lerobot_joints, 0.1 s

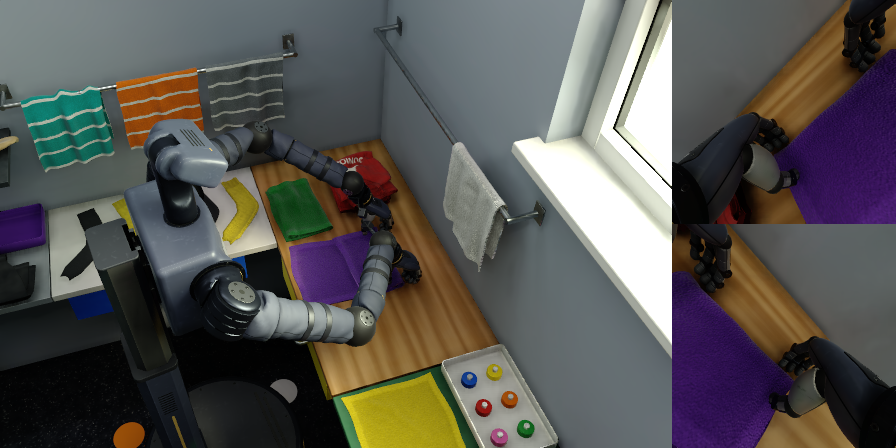R joints 56 11 -73 67 34 -67 53, 620 -19 822, -16 -1 -99, 99 7 -16, 43, tips 15 18 124, 21 76 125, 4 75 126, -12 76 121, -28 78 109. L joints 76 30 -107 67 70 -39 34, 647 176 823, -15 5 -99, -95 29 16, 43, tips 15 -18 124, 21 -77 125, 4 -76 125, -12 -77 122, -28 -78 109. Torso joints 748. Base. Camera -101 -1083 2397, 30 62 -73, 90 -44 -1
{"right_j1.pos": 56.0, "right_j2.pos": 11.3, "right_j3.pos": -72.8, "right_j4.pos": 66.6, "right_j5.pos": 33.8, "right_j6.pos": -66.7, "right_j7.pos": 53.2, "right_grip.pos": 44, "right_thumb_x.pos": 15.1, "right_thumb_y.pos": 18.3, "right_thumb_z.pos": 124.3, "right_index_x.pos": 21.2, "right_index_y.pos": 76.4, "right_index_z.pos": 125.4, "right_middle_x.pos": 4.5, "right_middle_y.pos": 75.5, "right_middle_z.pos": 125.6, "right_ring_x.pos": -12.4, "right_ring_y.pos": 76.5, "right_ring_z.pos": 121.4, "right_little_x.pos": -27.8, "right_little_y.pos": 78.2, "right_little_z.pos": 109.3, "left_j1.pos": 76.1, "left_j2.pos": 29.8, "left_j3.pos": -106.8, "left_j4.pos": 67.1, "left_j5.pos": 70.4, "left_j6.pos": -38.8, "left_j7.pos": 33.9, "left_grip.pos": 45, "left_thumb_x.pos": 15.3, "left_thumb_y.pos": -18.3, "left_thumb_z.pos": 124.3, "left_index_x.pos": 20.9, "left_index_y.pos": -76.6, "left_index_z.pos": 125.0, "left_middle_x.pos": 4.2, "left_middle_y.pos": -76.4, "left_middle_z.pos": 125.3, "left_ring_x.pos": -12.3, "left_ring_y.pos": -76.5, "left_ring_z.pos": 122.1, "left_little_x.pos": -27.9, "left_little_y.pos": -78.2, "left_little_z.pos": 109.3, "t1.pos": 747.7, "forward.pos": 0.0, "left.pos": 0.0, "turn_left.pos": 0.0}

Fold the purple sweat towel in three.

{"right_j1.pos": 56.0, "right_j2.pos": 11.3, "right_j3.pos": -72.8, "right_j4.pos": 66.6, "right_j5.pos": 33.8, "right_j6.pos": -66.7, "right_j7.pos": 53.2, "right_grip.pos": 35, "right_thumb_x.pos": 15.1, "right_thumb_y.pos": 23.1, "right_thumb_z.pos": 124.3, "right_index_x.pos": 21.2, "right_index_y.pos": 71.5, "right_index_z.pos": 125.4, "right_middle_x.pos": 4.4, "right_middle_y.pos": 70.2, "right_middle_z.pos": 125.6, "right_ring_x.pos": -12.4, "right_ring_y.pos": 71.6, "right_ring_z.pos": 121.4, "right_little_x.pos": -27.8, "right_little_y.pos": 73.4, "right_little_z.pos": 109.3, "left_j1.pos": 76.1, "left_j2.pos": 29.8, "left_j3.pos": -106.8, "left_j4.pos": 67.1, "left_j5.pos": 70.4, "left_j6.pos": -38.8, "left_j7.pos": 33.8, "left_grip.pos": 37, "left_thumb_x.pos": 15.3, "left_thumb_y.pos": -22.7, "left_thumb_z.pos": 124.3, "left_index_x.pos": 20.9, "left_index_y.pos": -72.8, "left_index_z.pos": 125.0, "left_middle_x.pos": 4.2, "left_middle_y.pos": -71.5, "left_middle_z.pos": 125.3, "left_ring_x.pos": -12.3, "left_ring_y.pos": -70.7, "left_ring_z.pos": 122.1, "left_little_x.pos": -27.9, "left_little_y.pos": -73.4, "left_little_z.pos": 109.3, "t1.pos": 747.7, "forward.pos": -0.2, "left.pos": 0.0, "turn_left.pos": 0.0}
